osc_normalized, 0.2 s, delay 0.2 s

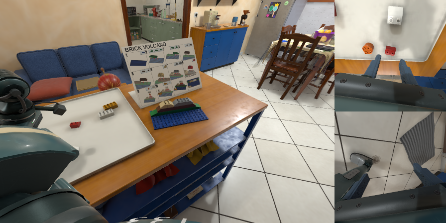R 5 -339 481, -43 0 -90, -69 -64 33, 110. L 120 525 942, -20 16 -97, -66 -76 1, 46. Base. Head 30 39. Camera 103 43 1291, 67 39 -63, 50 -86 0

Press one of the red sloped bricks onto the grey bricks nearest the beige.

[0.000, 0.000, 0.000, 0.000, 0.000, 0.000, -1.00, -0.001, -0.001, -0.006, 0.000, 0.000, 0.000, 0.17, 0.000, 0.000, 0.000, 0.000, 0.000]
